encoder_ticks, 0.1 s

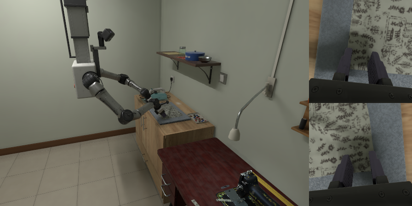R joints 36 26 -39 84 -156 69 30, 649 -224 857, 57 3 -82, 5 -100 0, 33. L joints 67 18 -94 78 36 -62 -105, 645 56 857, 57 -1 -82, -2 -100 0, 32. Torso joints 376. Base. Camera 53 -1657 1608, 31 87 -38, 94 -33 0
2457,2345,1608,3007,273,2831,2395,33,2814,2256,981,2933,2456,1345,852,32,376,0,0,2048

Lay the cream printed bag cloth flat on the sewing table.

2454,2338,1605,2985,267,2809,2392,33,2804,2246,978,2909,2451,1360,850,32,376,0,0,2048
